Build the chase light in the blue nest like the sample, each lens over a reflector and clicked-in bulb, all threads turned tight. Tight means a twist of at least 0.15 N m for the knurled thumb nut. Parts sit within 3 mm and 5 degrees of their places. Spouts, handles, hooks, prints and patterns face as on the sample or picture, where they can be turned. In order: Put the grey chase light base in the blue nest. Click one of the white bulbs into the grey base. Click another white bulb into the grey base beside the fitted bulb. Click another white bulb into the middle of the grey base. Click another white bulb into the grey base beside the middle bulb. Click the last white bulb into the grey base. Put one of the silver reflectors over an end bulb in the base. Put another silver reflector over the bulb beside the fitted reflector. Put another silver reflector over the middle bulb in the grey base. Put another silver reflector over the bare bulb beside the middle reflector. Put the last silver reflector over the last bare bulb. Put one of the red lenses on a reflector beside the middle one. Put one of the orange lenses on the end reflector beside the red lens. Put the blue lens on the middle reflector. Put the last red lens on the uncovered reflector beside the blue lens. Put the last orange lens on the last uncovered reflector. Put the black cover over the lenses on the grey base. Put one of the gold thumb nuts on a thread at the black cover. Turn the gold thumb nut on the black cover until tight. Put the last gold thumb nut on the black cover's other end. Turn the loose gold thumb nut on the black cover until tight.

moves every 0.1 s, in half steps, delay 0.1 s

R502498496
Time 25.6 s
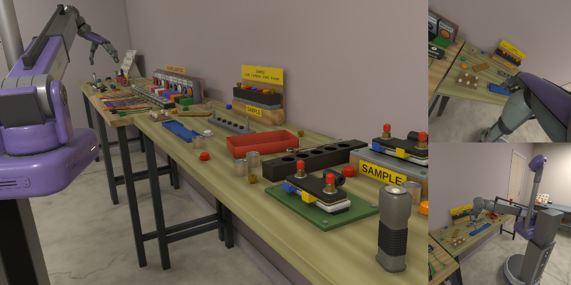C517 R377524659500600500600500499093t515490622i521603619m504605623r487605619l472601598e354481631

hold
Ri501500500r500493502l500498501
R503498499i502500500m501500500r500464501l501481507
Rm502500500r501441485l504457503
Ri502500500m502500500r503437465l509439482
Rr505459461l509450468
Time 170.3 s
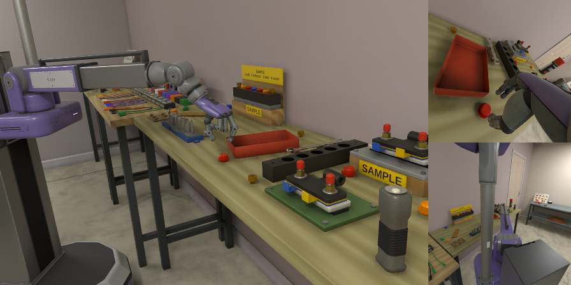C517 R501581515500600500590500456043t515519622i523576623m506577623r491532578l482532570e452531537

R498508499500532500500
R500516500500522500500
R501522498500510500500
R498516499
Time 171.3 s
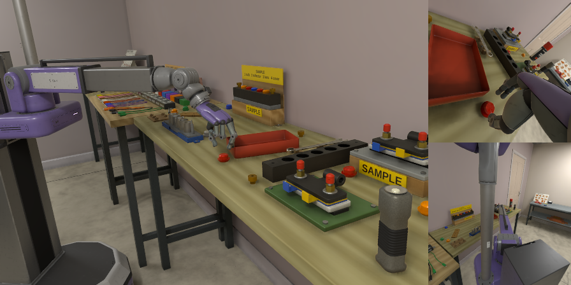C517 R501586515500600500581500442043t515519622i523576623m506577623r491532578l482532570e454536540

R498532499
R498538499t500503500i500499500m500499500
R496530501t500506500i500495500m500495500
R498516501t500510500i500492500m500492500
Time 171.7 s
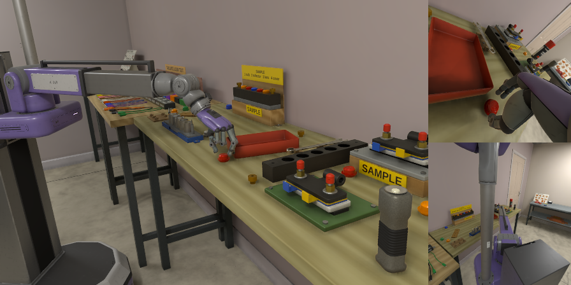C517 R501593515500600500581500442041t515520622i523576623m506576623r491532578l482532570e454542540

R498504499t500511500i500490500m500489500
Rt500504500i500490500m500490500
Ri500497500m500495500
R498498501t501505498i500500499m500499499
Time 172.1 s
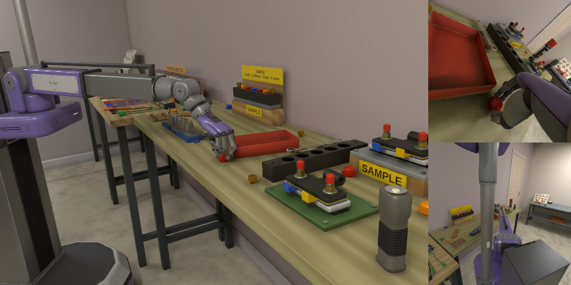C517 R501594515500600500581500442025t514527623i524567623m507567623r491532578l482532570e454543540

Rt502516495i499498499m500497498r500499496l501500497
Rt503524491i499493498m499492496l501499496
R498494499i499490498m499489496r500499496l502499496
R498474501i499488497m499487495r500499496l502499496
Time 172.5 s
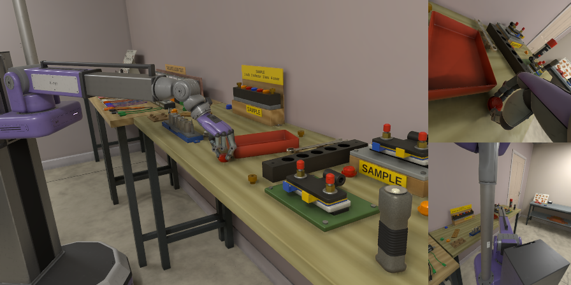C517 R501594515500600500581500442023t515530621i524568623m506568623r492531575l482532567e454542540

R492454508t502519493r500499496l502500496
R470446533500494500500r500499496l501499496
R447454562500486500500r500499496l501499496
R432468581500478500500t502520493i498489498r500499496l500499496
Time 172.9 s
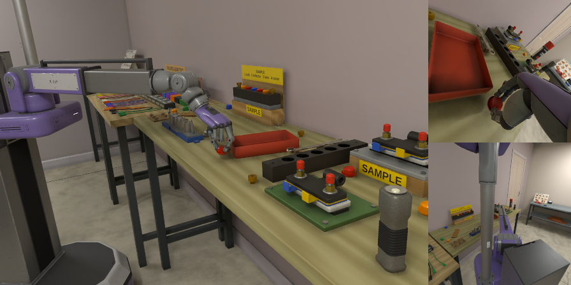C517 R497586520500600500583500444022t515530621i524568622m506567623r492530572l484531562e448534546

R428482588500470500500
R425490591500466500500r500499496
R427492592502466501500r500499496l500501499
R427492596502466501500
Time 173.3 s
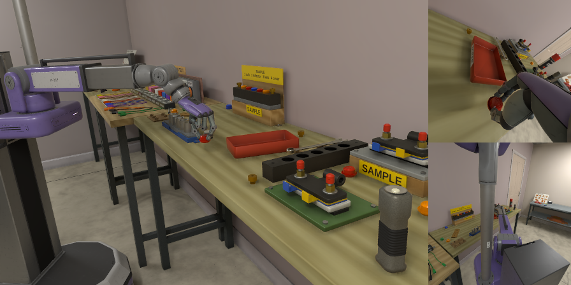C517 R482583538500600499593499463023t515530621i524568623m506567623r492529568l484530559e430532558

R431490597502466501500m500489496r500500496l500501499
R433490598502464501500
R437490599502464501500
R440490602501464502500
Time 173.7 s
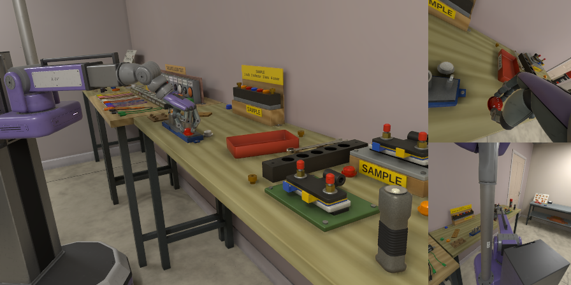C517 R468581558501600499599499486023t515530621i523568623m506567623r492528565l483531557e416531571

R446490603499462502500
R452490603502462501500
R457490602502460501500
R466490600502460501500
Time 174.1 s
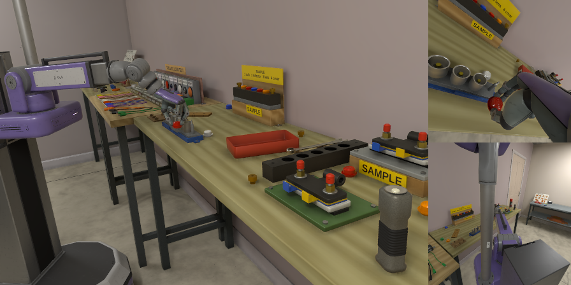C517 R458579579500600499599500513023t515530621i523568623m506567623r492528565l483531557e406529583

R472490600502460501500
R481488598502458501500
R489490592502458501500
R497490584502460501500
